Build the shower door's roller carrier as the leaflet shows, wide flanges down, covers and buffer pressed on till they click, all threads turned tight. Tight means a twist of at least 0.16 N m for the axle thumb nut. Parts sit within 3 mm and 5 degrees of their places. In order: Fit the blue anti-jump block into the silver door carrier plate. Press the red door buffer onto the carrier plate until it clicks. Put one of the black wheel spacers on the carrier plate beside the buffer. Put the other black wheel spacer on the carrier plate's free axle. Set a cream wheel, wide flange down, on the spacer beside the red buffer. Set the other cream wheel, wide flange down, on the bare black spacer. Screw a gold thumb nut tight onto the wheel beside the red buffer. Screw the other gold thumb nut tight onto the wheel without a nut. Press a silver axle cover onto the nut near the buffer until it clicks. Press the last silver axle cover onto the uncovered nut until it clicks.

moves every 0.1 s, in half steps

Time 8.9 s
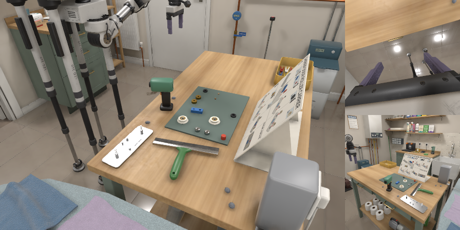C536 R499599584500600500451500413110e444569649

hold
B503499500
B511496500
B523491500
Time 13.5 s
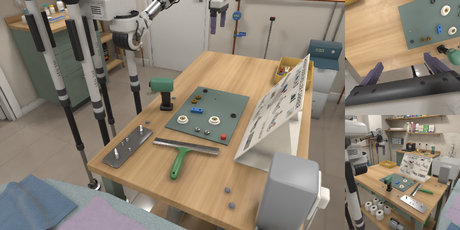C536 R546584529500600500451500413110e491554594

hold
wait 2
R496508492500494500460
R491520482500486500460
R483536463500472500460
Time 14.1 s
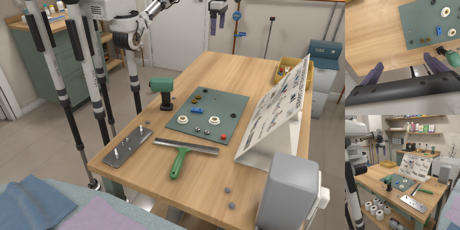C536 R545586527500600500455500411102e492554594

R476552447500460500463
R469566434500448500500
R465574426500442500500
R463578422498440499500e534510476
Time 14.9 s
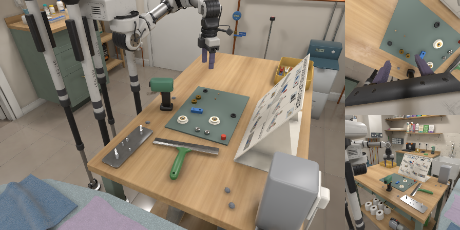C536 R532615498500600500532500405065e505558584

R463578422498438499500e546494439
R463578422498438499500e554518436
R464578423499438502500e559540432
R467576430499438502500e553538434
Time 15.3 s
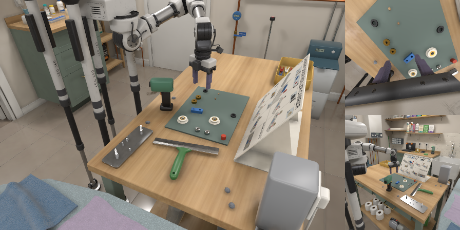C536 R524632481500600500570500429065e517561570

R470570438498440499500e541524436
R478558457498444499500e528518449
R487546474500452500500e518512468
R496530489500466500500
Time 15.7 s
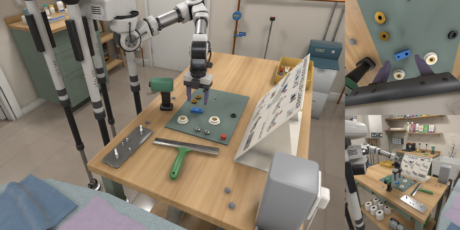C536 R519645472500600501592500462065e523565559

R498516496498478499500
R498506499
R500502500
hold
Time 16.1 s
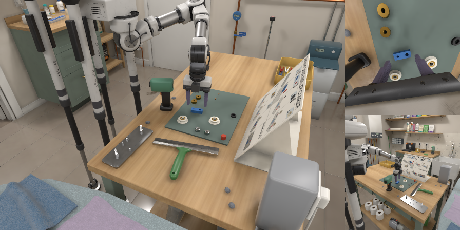C536 R519647471500600500596500471065e524566558

hold
R502504501
R500510503
R500520503
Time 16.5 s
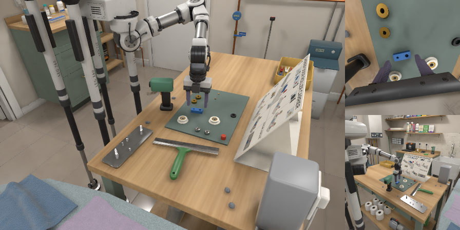C536 R519648471500600500596500471065e524566558

R500526503
R502530501499502502500
R502532501
R500526503
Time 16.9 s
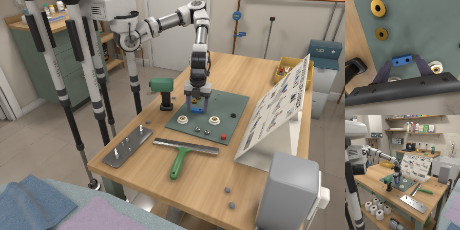C536 R519655472500600500595500470065e525570558

R500516500
hold
hold
R500500500500500500460
R500500500500500500460
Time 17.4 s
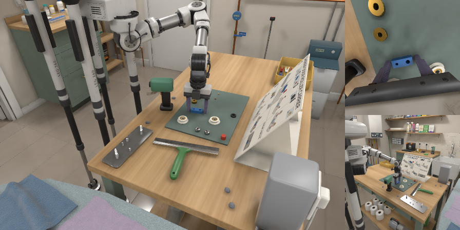C536 R519656472500600500595500470065e525571558

R500500500500500500460
R500500500500500500460
R500500500500500500460
R500500500500500500490
R500500500500500500490
R500500500500500500490
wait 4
R500492500
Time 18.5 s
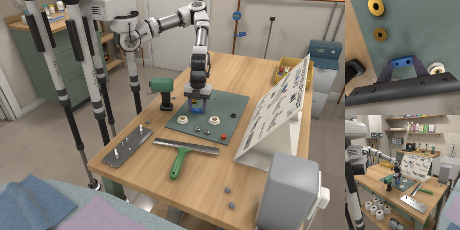C536 R519656472500600500595500470051e525571558

R500482500
R500464500
R500452497
R500446487502494501500
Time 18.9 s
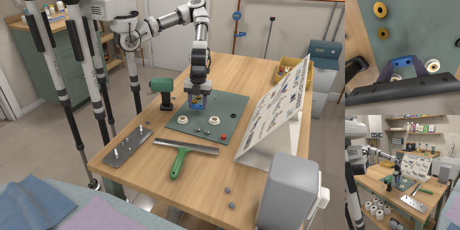C536 R519649472500600500595500470051e524567559

R501448470502488501500
R501462444500478500500
R499478425500470500500
R484492415500462500500
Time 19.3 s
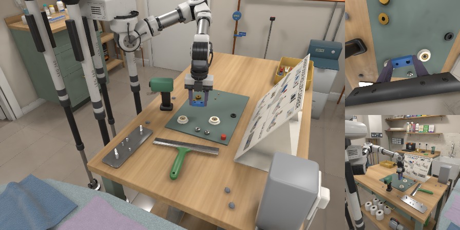C536 R519641461499600500599501484051e526563549

R463498419500458500500
R437498432498456499500
R417498446498458499500
R403500455500458500500
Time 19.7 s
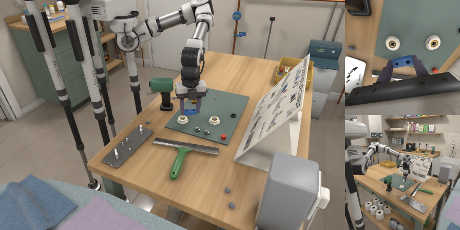C536 R508641447500600500599500515051e528561532

R396500460500456500500e499492425
R394500459500456500500e504518424
R396500460499456502500e498522416
R396500460499456502500e487506410
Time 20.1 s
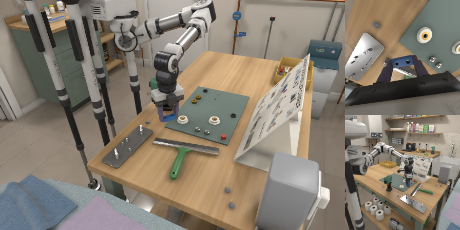C536 R486641438500600500589500545051e528562515

R396498460500456500500
R393500460500456500500
R396500460500458500500
R400502461499458502500
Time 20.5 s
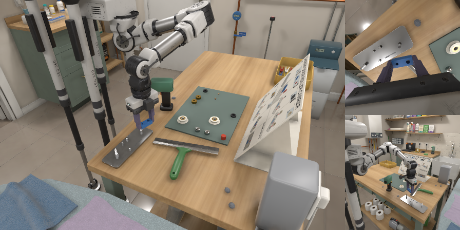C536 R464641430500600501571499570051e522559494

R405504465499460502500
R423514471499468502500
R443524478500478500500
R469534488500486500500
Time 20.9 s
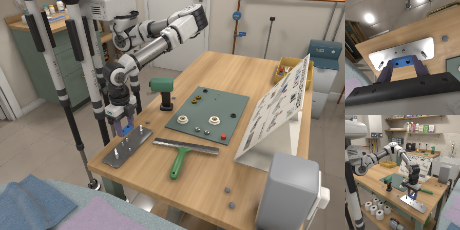C536 R448644423500600501553500585051e514559479

R487534494
R497528500
R500518500
hold
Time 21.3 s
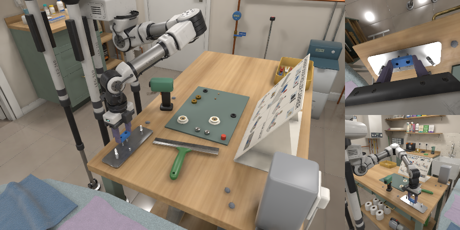C536 R446650423500600500550500586051e513562476

R500502500
hold
hold
R500502500
R502504501
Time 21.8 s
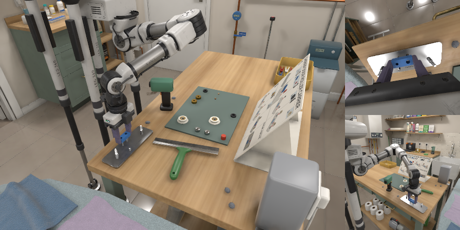C536 R446650423500600500551500586051e513562476

R500504503
R500506503
R500506503
R502508501
